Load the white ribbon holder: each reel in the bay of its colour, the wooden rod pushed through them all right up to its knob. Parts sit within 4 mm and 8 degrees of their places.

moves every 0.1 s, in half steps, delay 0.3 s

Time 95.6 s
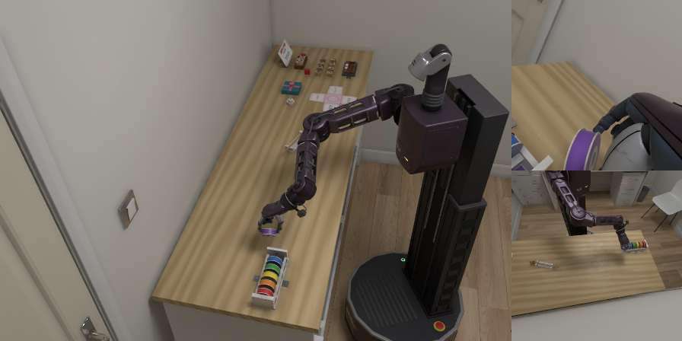C542 R491837546482597486402482499032t513508605i514568606m506538553r491536547l482535543e538784617

R480504549532484509500e495480520
R480506551532484511500e495482518
R482508549534484512500e497486518
R482510549534482512500e497490518
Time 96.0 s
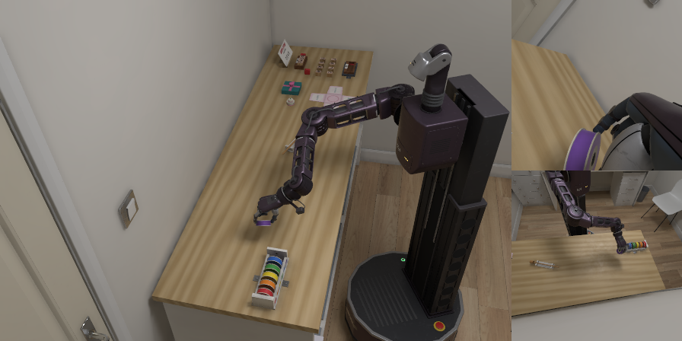C542 R487837557475597507405477481032t513508605i514568606m506538553r491536547l482535543e537780621

R482512549534482512500
R482512549534484510500
R482516549534484510500
R482518547532482511500
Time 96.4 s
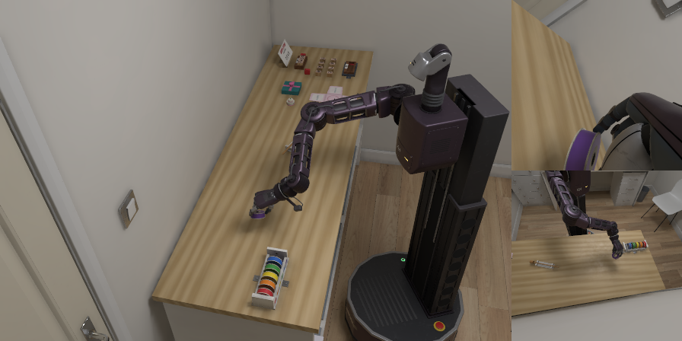C542 R482839569465590525410476464032t513508605i514568606m506538553r491536547l482535543e536777625

R484522545532482511500
R486524543534484512500e502504508
R486526539534484512500e502506502
R488530534532484509500e504520504
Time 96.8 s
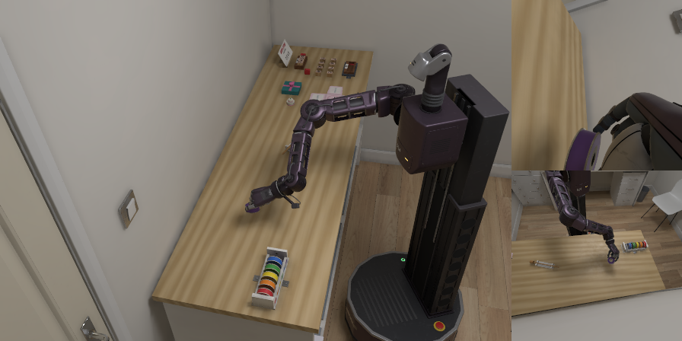C542 R477843580455580541417480448032t513508605i514568606m506538553r491536547l482535543e536777629

R491538530530484509500e508534506
R493542522526486509500e508538498
R498542510520490507500e510542492
R502540502512494505500e512544495
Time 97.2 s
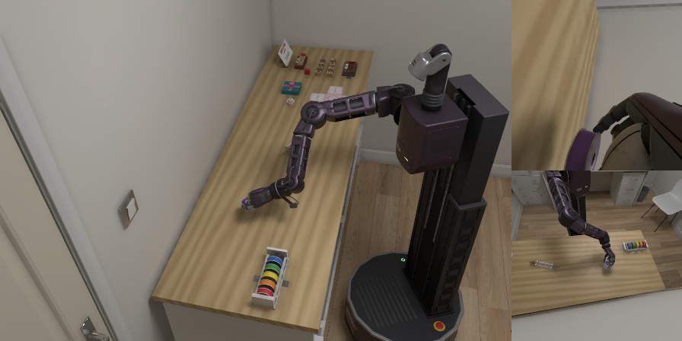C542 R474849588444565552425488435032t513508605i514568606m506538553r491536547l482535543e537779630

R504534500
R504520500
R502506498
hold
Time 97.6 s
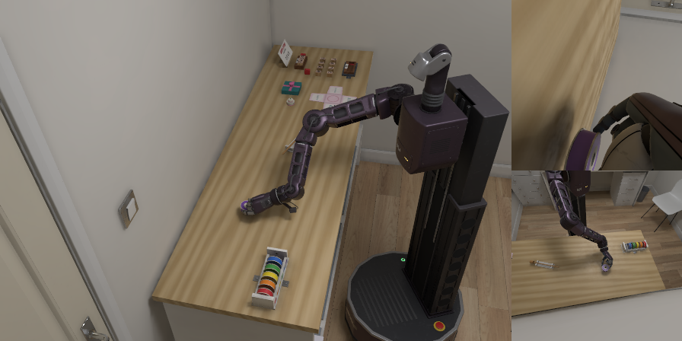C542 R473857591438556555430493429032t513508605i514568606m506538553r491536547l482535543e539788629

hold
Rt501512499i500489498
Rt501504500i500496500
Rt500499500i500501500
Rt500497500i501503500
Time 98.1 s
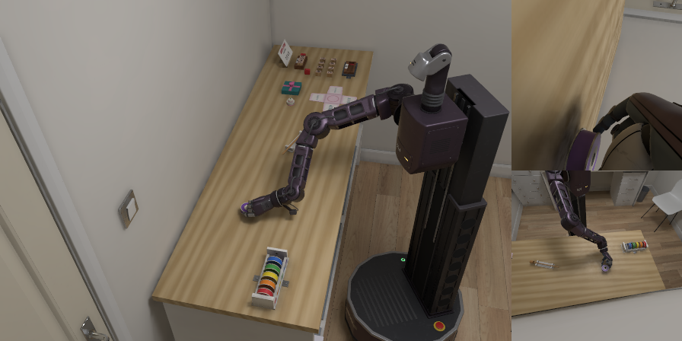C542 R473859591438556555430493429032t513508605i514568606m506538553r491536547l482535543e540791629

Rt500495500i501504500
Rt500489500i500512500m500499504r500499503l500500502
Rt499492500i499510500m500498506l500499503
Rm500499506r500499506l500498505
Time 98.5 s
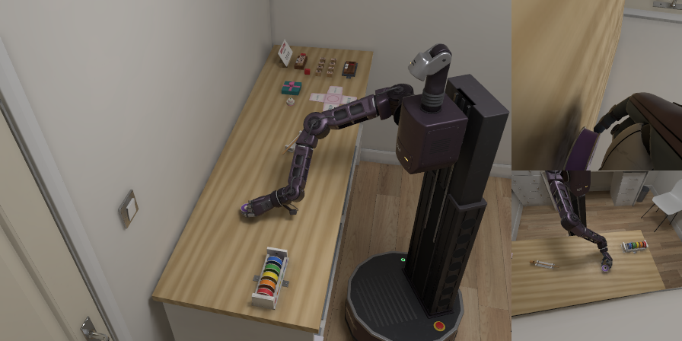C542 R473859591438556555430493429036t513506605i514571606m506538553r491536547l482535543e540791629

Rm500500505r500499504
Rm500500504r500500503l500500502
R502494498r500500502l501500501
R502478498l501500501
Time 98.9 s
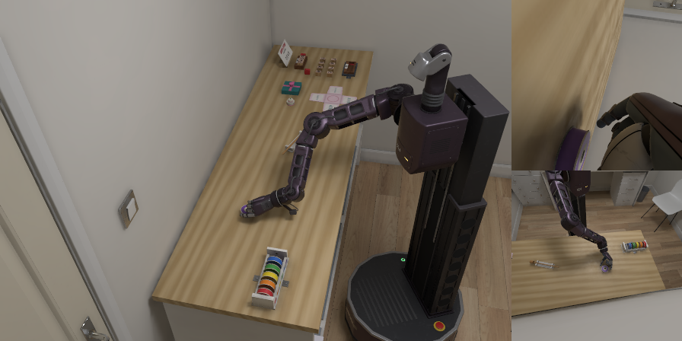C542 R473859591438556555430493429050t513497605i513582606m506536559r491534552l482533547e540790629

R502460500
R502454500r500500501l500500501
R502458498l500500501
R504474498
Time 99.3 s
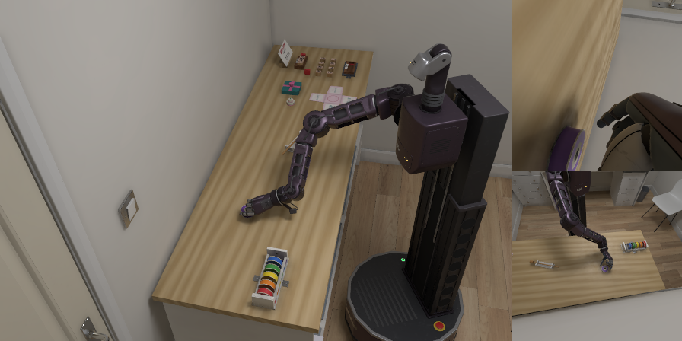C542 R473856591438556555430493429050t512497605i513582606m506536562r492534554l482533549e539789629

hold
hold
hold
R502496500502494498500
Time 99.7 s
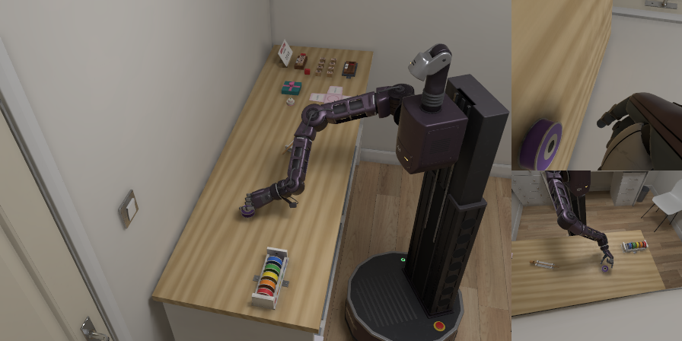C542 R473849591438556555430493429050t512497605i513582606m506536562r492534555l482533550e538784633

R502494500504486498500
R504500502506480496500
R506510506506478496500
R504520504506478496500
R504524502504482496500
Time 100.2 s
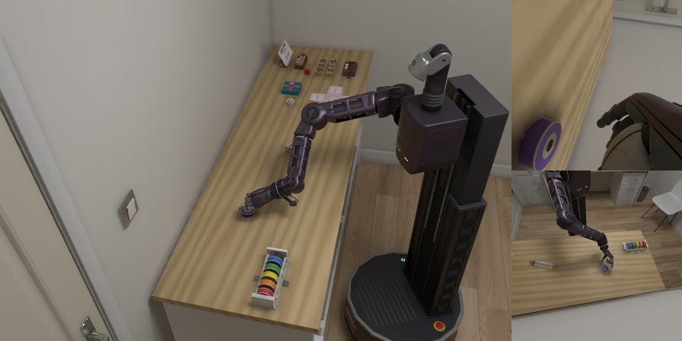C542 R473849591436556553433495426050t512497605i513582606m506536562r492534555l482533550e538783634

R502516500502490498500
hold
hold
hold
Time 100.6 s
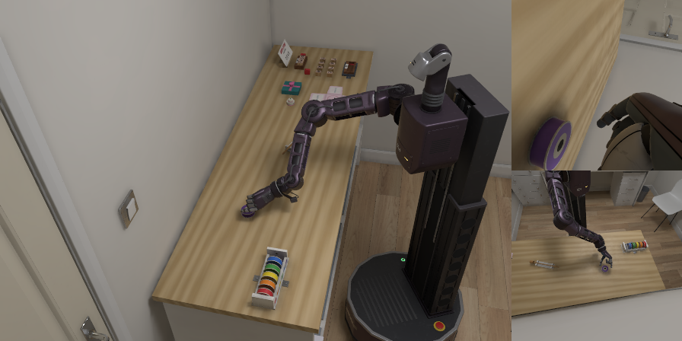C542 R473853592431556545445500416050t512497605i513582606m506536562r492534555l482533550e538784638

R504520498
R504542498
R504548498
R504538500
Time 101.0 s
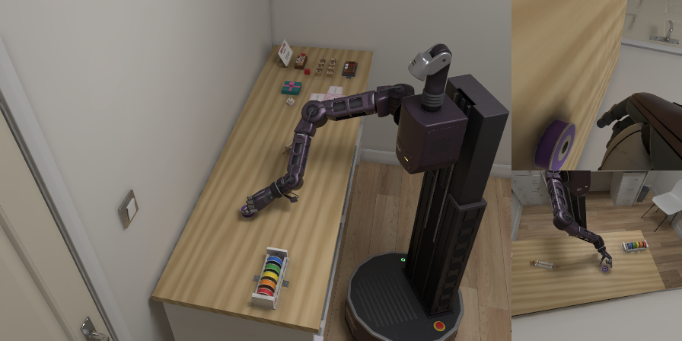C542 R473853592430556544446500416050t512497605i513582606m506536562r492534555l482533550e539784638

R504522498
hold
hold
hold
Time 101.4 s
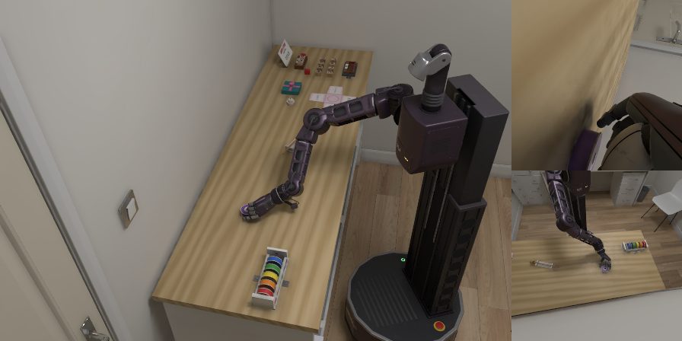C542 R474863592430556545446500416050t512497605i513582606m506536562r492534555l482533550e540791636

Rt500511500i499489500
hold
Rt500509499i500490499
Rt500501500i500502500
Rt501504500i501496500m500500499
